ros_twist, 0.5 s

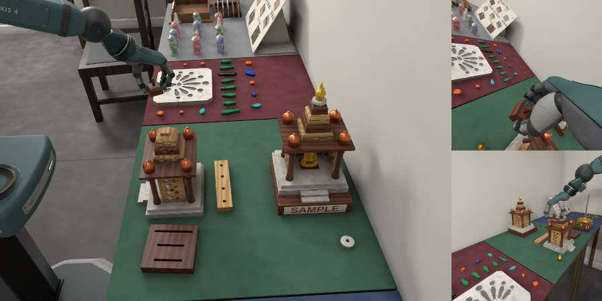R 449 240 244, -3 7 -100, 92 40 0, 34, tips 15 21 124, 24 70 126, 6 70 125. Base. Camera 646 -626 766, -1 75 -66, 100 -2 -4

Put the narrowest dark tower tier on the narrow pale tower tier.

twist: {linear: {x: 0.061, y: -0.184, z: 0.037}, angular: {x: 0.01, y: 0.01, z: -0.45}}
gripper: {position: 0.019}
thumb: {thumb_x: 0.003, thumb_y: -0.001, thumb_z: -0.001}
index: {index_x: 0.000, index_y: 0.000, index_z: 0.000}
middle: {middle_x: 0.000, middle_y: 0.000, middle_z: 0.000}
cmd_vel: {linear: {x: 0.000, y: 0.000}, angular: {z: 0.000}}
